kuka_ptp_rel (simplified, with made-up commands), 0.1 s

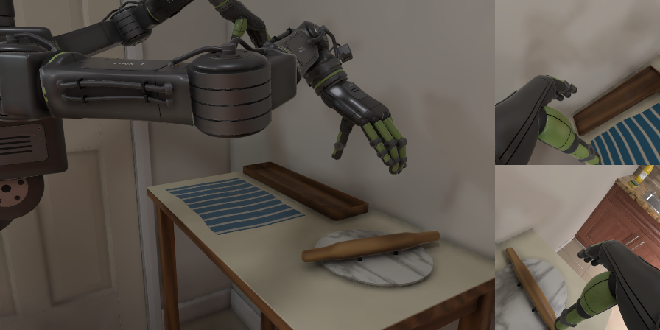R joints 87 51 -78 92 49 -106 105, 561 -371 208, 13 2 -99, 33 -94 3, 96, tips 15 -12 123, 21 106 124, 4 106 125, -13 107 122, -28 104 102. L joints 108 19 -76 82 -109 94 -120, 558 45 366, 0 0 -100, -100 0 0, 96, tips 15 12 123, 21 -106 124, 4 -106 125, -13 -107 122, -28 -104 102. Torso joints 354. Base. Camera 44 -886 396, 46 84 -28, 88 -48 0

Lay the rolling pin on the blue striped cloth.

R: PTP_REL {A1 -0.62, A2 -0.89, A3 -0.03, A4 -1.33, A5 -0.27, A6 -0.13, A7 1.35}
R: GRIP(95.4)
R: SET_thumb({thumb_x 0.0, thumb_y 4.0, thumb_z 1.0})
R: SET_index({index_x 0.0, index_y -2.0, index_z 0.5})
R: SET_middle({middle_x 0.0, middle_y -1.0, middle_z 0.0})
R: SET_ring({ring_x 0.0, ring_y -2.0, ring_z 0.0})
R: SET_little({little_x 0.0, little_y -1.5, little_z 1.0})
L: PTP_REL {A1 -1.32, A2 0.96, A3 -0.70, A4 3.31, A5 -0.86, A6 -0.19, A7 2.70}
L: GRIP(94.6)
L: SET_thumb({thumb_x 0.0, thumb_y -4.5, thumb_z 1.0})
L: SET_index({index_x 0.0, index_y 2.0, index_z 0.5})
L: SET_middle({middle_x 0.0, middle_y 1.5, middle_z 0.0})
L: SET_ring({ring_x 0.0, ring_y 2.5, ring_z 0.0})
L: SET_little({little_x 0.0, little_y 1.5, little_z 1.0})
